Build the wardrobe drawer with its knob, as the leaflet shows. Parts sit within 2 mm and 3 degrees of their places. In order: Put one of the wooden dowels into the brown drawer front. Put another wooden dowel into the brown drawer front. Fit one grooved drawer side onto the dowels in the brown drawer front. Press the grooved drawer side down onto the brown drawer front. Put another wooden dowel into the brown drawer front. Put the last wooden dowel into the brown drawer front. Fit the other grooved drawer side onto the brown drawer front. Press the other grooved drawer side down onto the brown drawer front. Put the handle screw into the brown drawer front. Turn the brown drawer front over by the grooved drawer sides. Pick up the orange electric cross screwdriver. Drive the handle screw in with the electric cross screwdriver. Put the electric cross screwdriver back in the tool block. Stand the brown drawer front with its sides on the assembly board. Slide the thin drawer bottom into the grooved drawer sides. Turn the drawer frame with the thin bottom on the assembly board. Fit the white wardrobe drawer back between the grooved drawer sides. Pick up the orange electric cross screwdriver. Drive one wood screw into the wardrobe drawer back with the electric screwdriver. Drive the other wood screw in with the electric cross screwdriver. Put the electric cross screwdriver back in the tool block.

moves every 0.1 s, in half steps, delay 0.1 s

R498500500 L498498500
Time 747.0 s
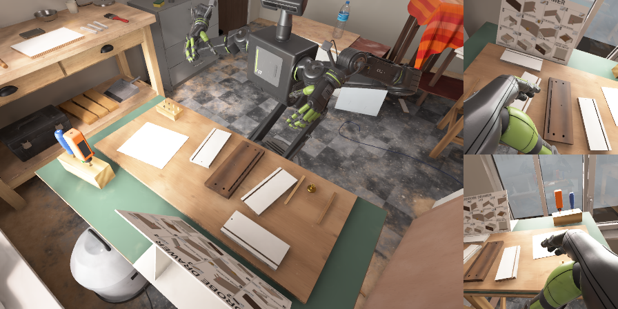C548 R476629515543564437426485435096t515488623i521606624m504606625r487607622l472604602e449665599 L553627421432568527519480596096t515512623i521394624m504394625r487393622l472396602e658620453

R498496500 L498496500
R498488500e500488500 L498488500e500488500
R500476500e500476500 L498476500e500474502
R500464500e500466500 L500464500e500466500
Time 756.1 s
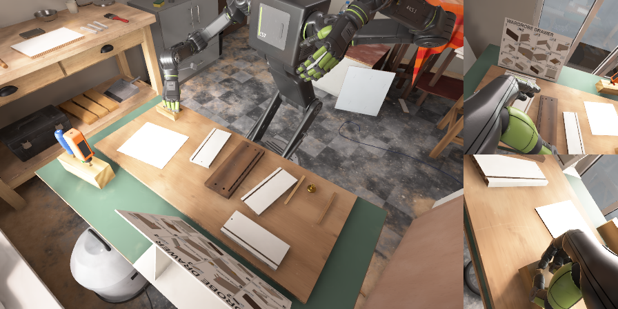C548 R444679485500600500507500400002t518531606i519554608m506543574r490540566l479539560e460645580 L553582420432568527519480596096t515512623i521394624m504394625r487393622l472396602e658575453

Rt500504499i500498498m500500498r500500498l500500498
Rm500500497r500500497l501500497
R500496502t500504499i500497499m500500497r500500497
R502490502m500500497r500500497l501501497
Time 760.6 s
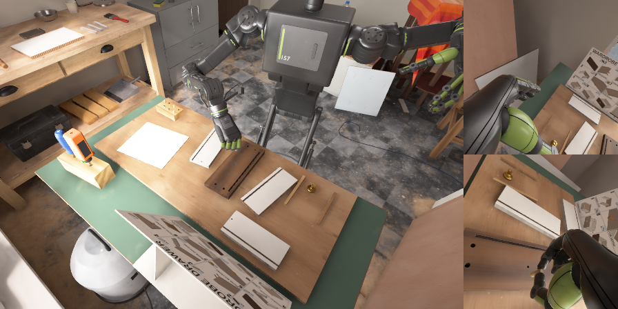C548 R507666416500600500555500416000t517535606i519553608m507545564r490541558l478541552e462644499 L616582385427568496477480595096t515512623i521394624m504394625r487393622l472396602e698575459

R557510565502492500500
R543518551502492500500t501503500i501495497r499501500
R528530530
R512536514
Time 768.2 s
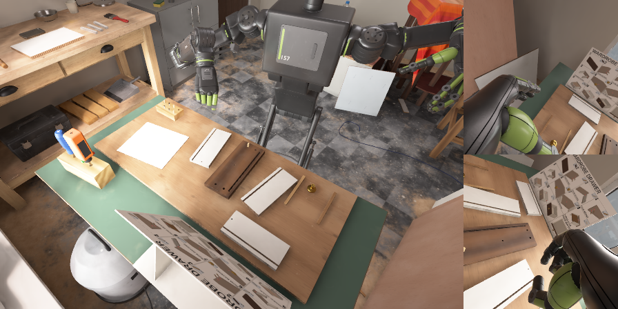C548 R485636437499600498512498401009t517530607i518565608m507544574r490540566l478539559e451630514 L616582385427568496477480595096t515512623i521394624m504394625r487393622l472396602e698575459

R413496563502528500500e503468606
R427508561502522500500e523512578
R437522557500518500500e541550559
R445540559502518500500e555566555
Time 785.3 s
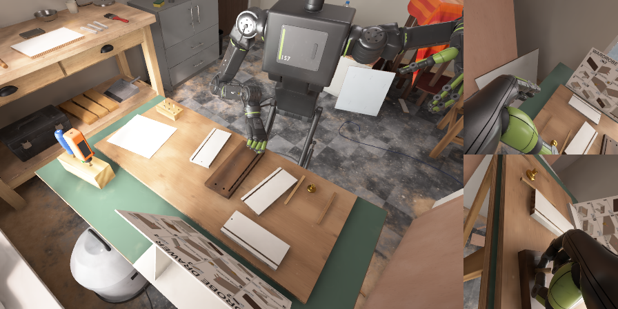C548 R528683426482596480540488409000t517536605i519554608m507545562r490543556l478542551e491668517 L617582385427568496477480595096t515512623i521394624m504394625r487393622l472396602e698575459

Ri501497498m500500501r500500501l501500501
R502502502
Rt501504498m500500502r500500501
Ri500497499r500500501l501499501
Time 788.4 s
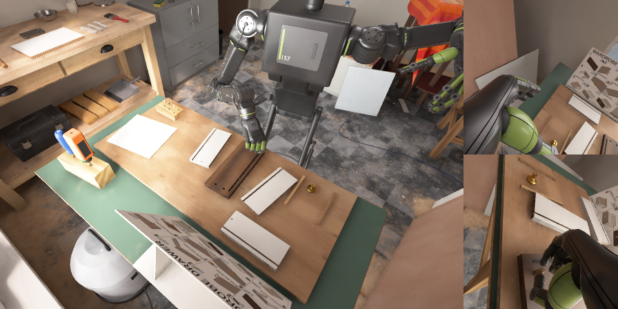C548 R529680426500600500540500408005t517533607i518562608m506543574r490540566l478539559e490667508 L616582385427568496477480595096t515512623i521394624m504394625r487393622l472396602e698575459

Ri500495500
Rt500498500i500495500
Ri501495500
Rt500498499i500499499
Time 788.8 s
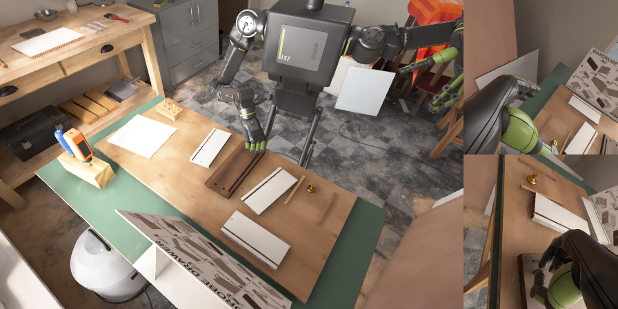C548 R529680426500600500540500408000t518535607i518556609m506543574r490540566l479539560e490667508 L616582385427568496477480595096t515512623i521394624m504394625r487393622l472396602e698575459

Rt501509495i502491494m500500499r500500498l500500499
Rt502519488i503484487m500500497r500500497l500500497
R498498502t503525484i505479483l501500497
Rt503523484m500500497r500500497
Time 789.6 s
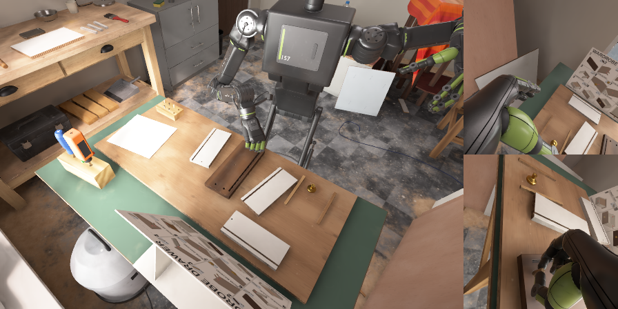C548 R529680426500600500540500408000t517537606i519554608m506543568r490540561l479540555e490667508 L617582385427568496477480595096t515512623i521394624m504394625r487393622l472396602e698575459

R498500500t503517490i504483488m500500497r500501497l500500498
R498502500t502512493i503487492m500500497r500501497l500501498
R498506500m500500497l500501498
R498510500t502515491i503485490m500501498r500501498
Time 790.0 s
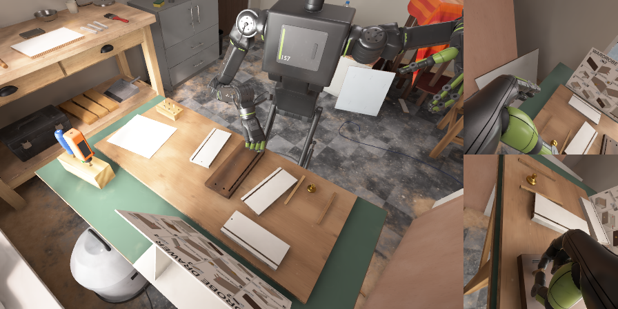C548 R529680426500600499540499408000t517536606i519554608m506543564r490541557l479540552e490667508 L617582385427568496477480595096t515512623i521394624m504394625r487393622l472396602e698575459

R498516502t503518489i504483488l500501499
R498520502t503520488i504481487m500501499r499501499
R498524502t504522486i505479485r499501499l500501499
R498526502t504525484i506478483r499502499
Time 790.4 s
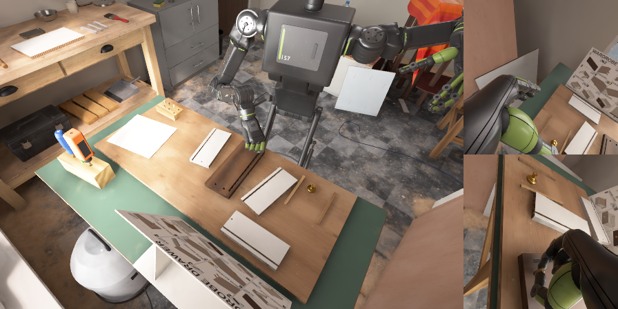C548 R529681426500600499540499408000t518536605i519554607m506545563r490542556l478541551e490667509 L617582386427568496477480595096t515512623i521394624m504394625r487393622l472396602e698575459

R498528502t504525483
R498528502r500501500
R498528502t504525484
hold
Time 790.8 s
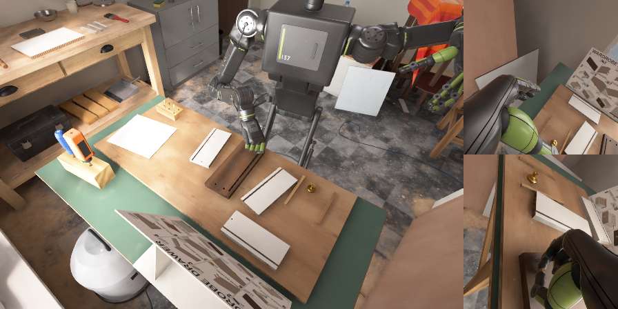C548 R529682426500600498540498408000t517536605i519554607m506545562r490543556l478542551e490667510 L617582386427568496477480595096t515512623i521394624m504394625r487393622l472396602e698575459

L496500496
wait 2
R498522502t502517490i503485490
R498518502502500500500t501504498i501496498
R498510502t500498500i500501500
R498504502500500500500t500496500i499503500
R500498500t500493501i499508500m500500501r500499501l500500501
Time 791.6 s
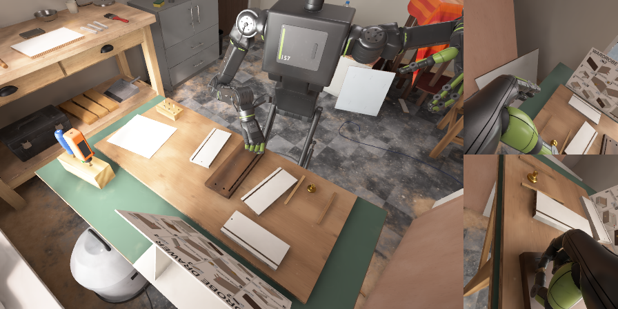C548 R529683426501600499540498408000t518536604i519554606m506545562r490543556l478542551e490667510 L617582385427568496477480595096t515512623i521394624m504394625r487393622l472396602e698575459

R500492500t500492503i499510501m500499506r500498503l500498504
R498486502t500498501i499507501m500500507r500497504l501497504
R498480502m500500506r500499506l500499504
R498470502m500500506r500499504l501500502
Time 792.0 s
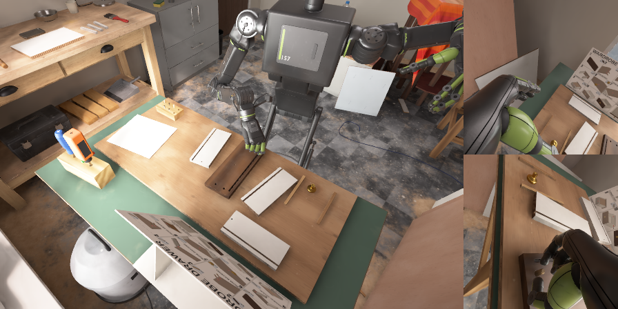C548 R529682426500600498540498408011t517527607i518564607m506544567r490541559l478540554e490667510 L617582385427568496477480595096t515512623i521394624m504394625r487393622l472396602e698575459

R498462500t500501500l501500502
R500468500r500500502l501500502
R500478500m500500502r500500502
Rr500500502l500500502
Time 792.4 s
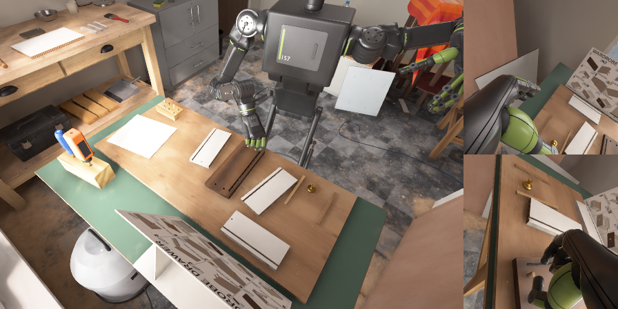C548 R529675426500600498540498408010t518529606i518564607m506544573r490540563l479539557e489666506 L616582385427568496477480595096t515512623i521394624m504394625r487393622l472396602e698575459

R498496502r500500502l500500502
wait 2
Ri500500501
Rt500497505i500503506m499500504
Rt500486514i498516515m499502520
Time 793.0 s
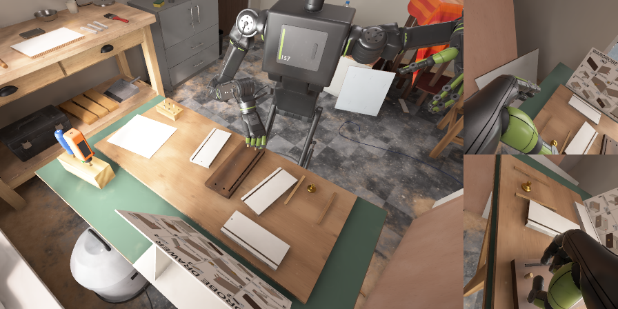C548 R529674426500600498540498408009t518530606i518565608m506544574r490540566l478540559e489666505 L616582385427568496477480595096t515512623i521394624m504394625r487393622l472396602e698575459

Rt500472518i502531517m498523542
Rt499467512i505535509m500555544
Rt499472503i505520502m501554529
Rt498485498i505510498m502540508
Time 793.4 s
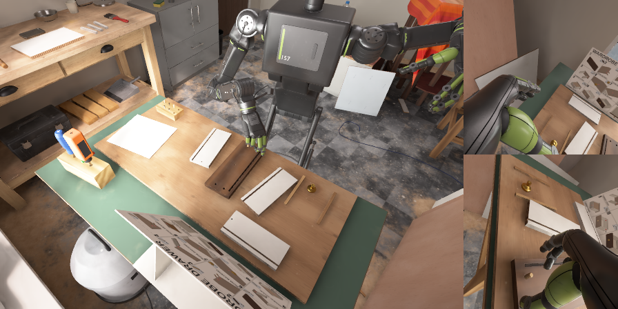C548 R529674426500600498540498408087t517494625i521603625m505589625r490540566l478540559e489666505 L616582385427568496477480595096t515512623i521394624m504394625r487393622l472396602e698575459

Rm501517500
Rt499498499
hold
R494496500498502500500t500502501i500499500m500497500
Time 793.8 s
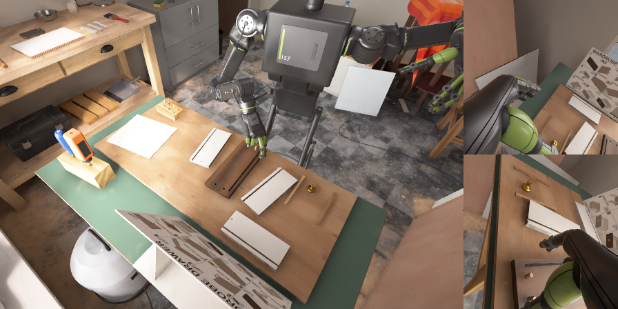C548 R529674426500600498540498408096t515488623i523603625m506606625r490540566l478540559e489666505 L616582385427568496477480595096t515512623i521394624m504394625r487393622l472396602e698575459

R486488500500508500500
R472480502502516500500i500501500
R456468501502524502500
R444460499502530502500
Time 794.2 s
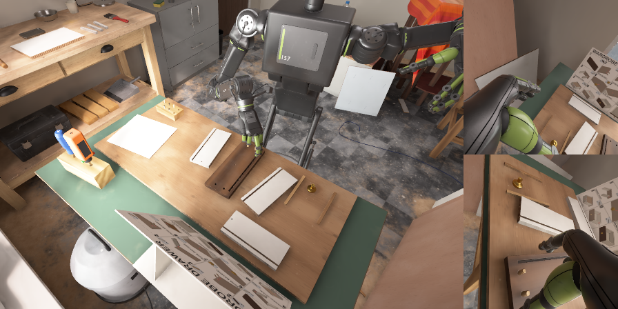C548 R525671426500600499532499405096t515490624i523600626m506603625r490540566l478540559e488666505 L617582385427568496477480595096t515512623i521394624m504394625r487393622l472396602e698575459

R436456497502532502500
R434456497502534502500
R434454495502534502500
R436454497502534502500
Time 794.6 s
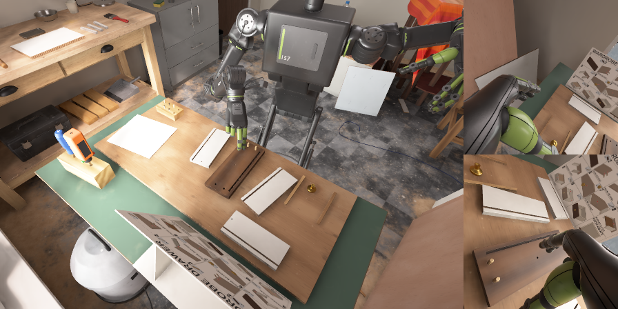C548 R511661426499600500507500400096t515491624i523602626m506603625r490540566l478540559e485664501 L616582385427568496477480595096t515512623i521394624m504394625r487393622l472396602e698575459

R438456503504534502500e474476474
R444462505504534502500e458466479
R452470503502534502500e456464485
R462480504502534502500e464470488
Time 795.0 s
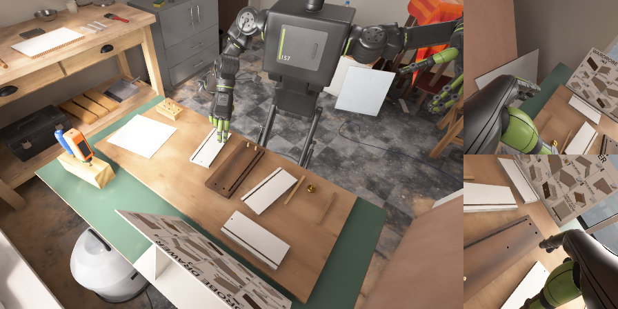C548 R498653426498600503481503402096t515491624i523602626m506603625r490540566l478540559e479658495 L616582385427568496477480595096t515512623i521394624m504394625r487393622l472396602e698575459

R470488502502534502500e468470488
R474494500502534502500e458460491
R474494500502534502500e442440495
R474494502502534502500e436426495
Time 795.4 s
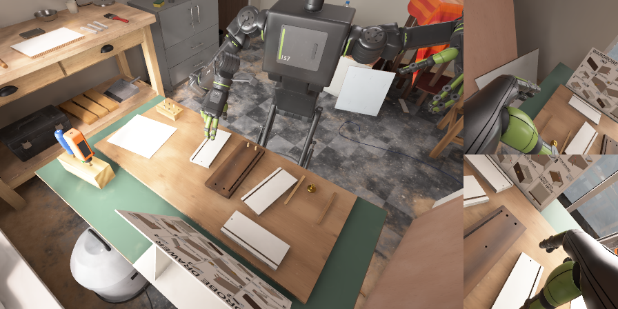C548 R492650426497600505456504410096t515491624i523602626m506603625r490540566l478540559e470651493 L617582385427568496477480595096t515512623i521394624m504394625r487393622l472396602e698575459

R474494502502534502500e440420493
R474494502502534500500e448416491
R474494502502536500500e458418487
R476494502502536502500e466424486
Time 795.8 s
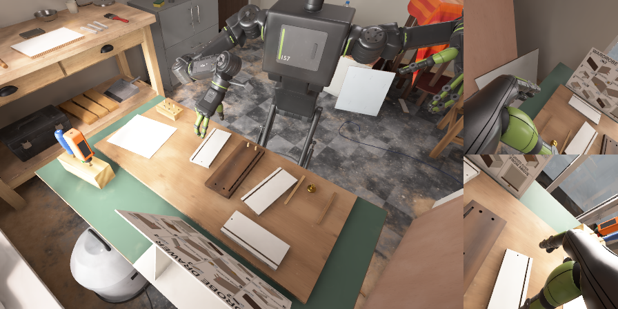C548 R486649426497600508434504425096t515491624i523602626m506603625r490540566l478540559e457633492 L616582385427568496477480595096t515512623i521394624m504394625r487393622l472396602e698575459

R476494502502534502500e474426484
R474492500502534500500e480428486
R474492500502534500500e486436486
R474494502502534500500e490438486
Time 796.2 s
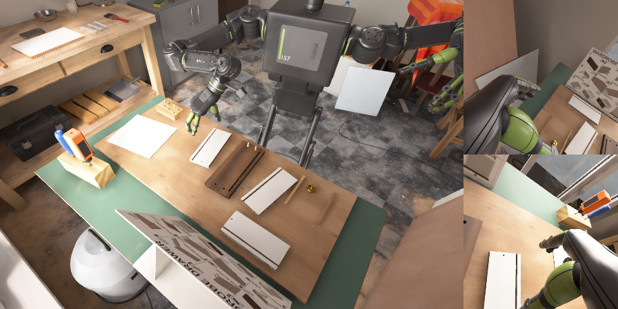C548 R480648425499599511415505448096t515491624i523602626m506603625r490540566l478540559e450614488 L616582385427568496477480595096t515512623i521394624m504394625r487393622l472396602e698575459

R476494502502534502500e494444484
R476492502502536502500e498448482
R478494502502534502500e498452486
R480500502502534502500e502458484
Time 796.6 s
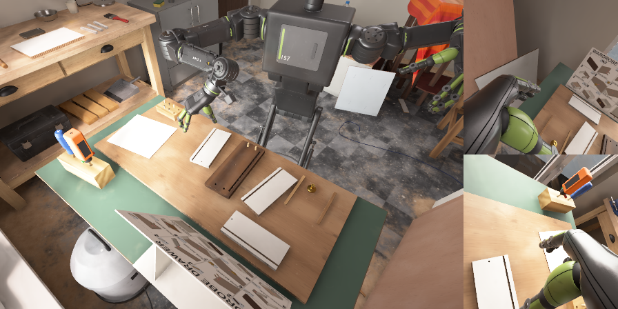C548 R476648425500599513405504470096t515491624i523602626m506603625r490540566l478540559e450604485 L616582385427568496477480595096t515512623i521394624m504394625r487393622l472396602e698575459

R488508502502534500500e508470478
R498516500502534500500e510476474
R508526500502534502500e516482464
R514530500502534504500e520492460
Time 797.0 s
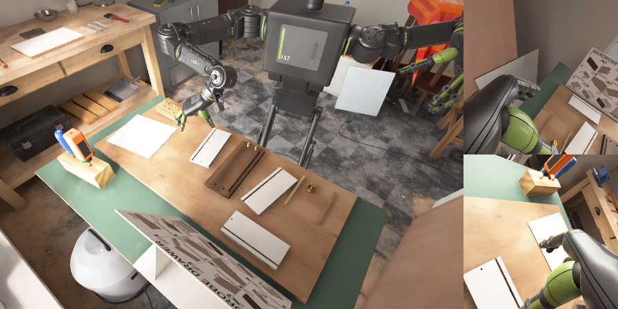C548 R474651425503599514400504496096t515491624i523602626m506603625r490540566l478540559e451597481 L616582385427568496477480595096t515512623i521394624m504394625r487393622l472396602e698575459

R514532502504534502500e518500466
R514532502502534500500e520502466
R514536502502534502500e518500470
R514536502502532502500e522500466
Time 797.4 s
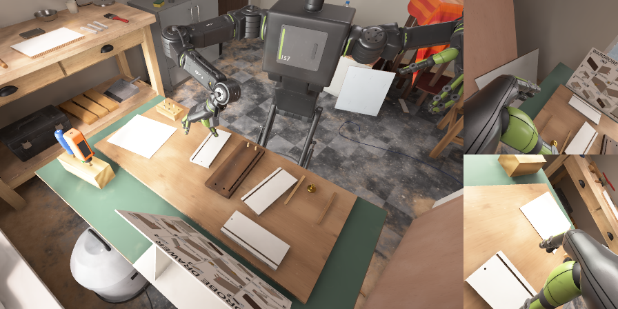C548 R478658425505599515403502522096t515491624i523602626m506603625r490540566l478540559e455596473 L616582385427568496477480595096t515512623i521394624m504394625r487393622l472396602e698575459

R514536502502530500500e520500470
R512538504500524500500e516502478
R508542508500514500500e512504484
R504542510500506500500e510498486
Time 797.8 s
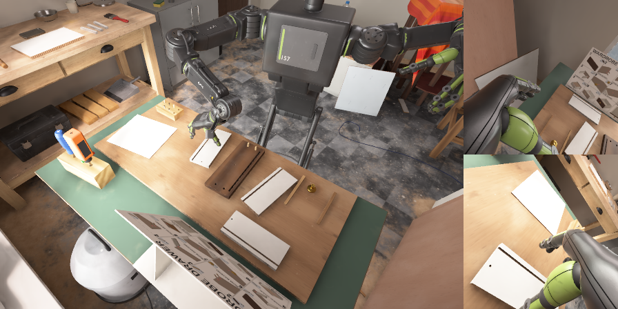C548 R481668426507599516409500542096t515491624i523602626m506603625r490540566l478540559e460597466 L616582385427568496477480595096t515512623i521394624m504394625r487393622l472396602e698575459

R502532508500502500500e508500490
R500516504e506500492
R498506504
hold
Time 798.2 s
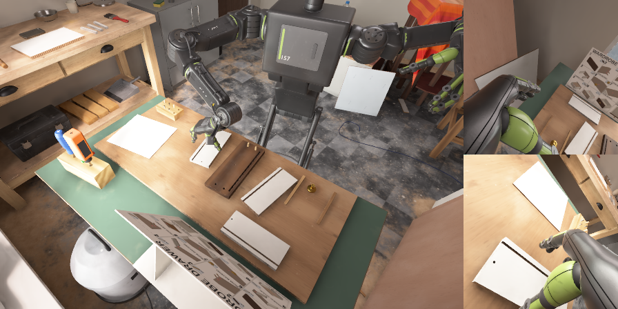C548 R481673426507598516410500544096t515491624i523602626m506603625r490540566l478540559e461596465 L616582385427568496477480595096t515512623i521394624m504394625r487393622l472396602e698575459

R500498502
hold
R500500502
R500506504
R502512504502500498500
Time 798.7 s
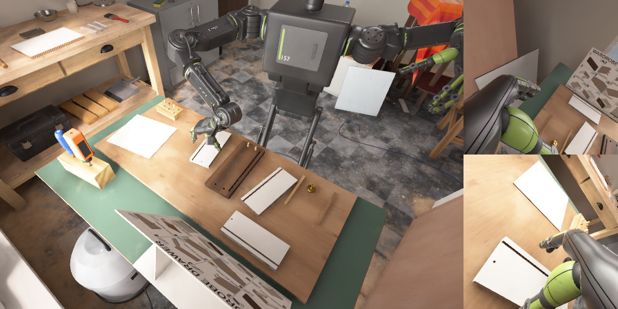C548 R482674426507598516410500543096t515491624i523602626m506603625r490540566l478540559e461596465 L616582385427568496477480595096t515512623i521394624m504394625r487393622l472396602e698575459

R504520506
R506524506502500498500
R504524508
R502522508
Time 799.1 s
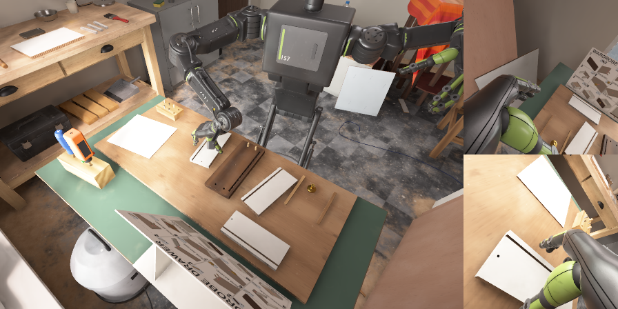C548 R483679427509598517410500543096t515491624i523602626m506603625r490540566l478540559e462599464 L616582385427568496477480595096t515512623i521394624m504394625r487393622l472396602e698575459

R502518506
R500514506
R500510504
hold
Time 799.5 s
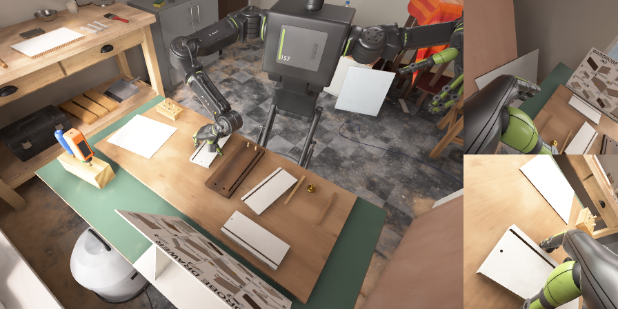C548 R483683428509598517410500543096t515491624i523602626m506603625r490540566l478540559e462602464 L616582385427568496477480595096t515512623i521394624m504394625r487393622l472396602e698575459

R500500502
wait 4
R500498504
hold
R498496504
